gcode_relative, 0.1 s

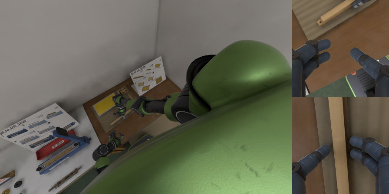R 470 -19 835, -2 31 -95, 100 6 0, 30, tips 0 -24 146, 12 23 146, -12 23 146. L 313 85 954, 55 -15 -82, -52 -83 -20, 31, tips 0 25 146, 12 -24 147, -12 -24 147. Base. Head -37 62. Camera 84 -53 1813, 37 -28 -89, -60 -80 -1

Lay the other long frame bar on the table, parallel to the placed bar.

T1 G91 G1 X0.5 Y0.0 Z-0.2 A0.0 B0.0 C0.0 S30.1
T2 G91 G1 X0.0 Y0.0 Z0.0 A0.0 B0.0 C0.0 S30.8
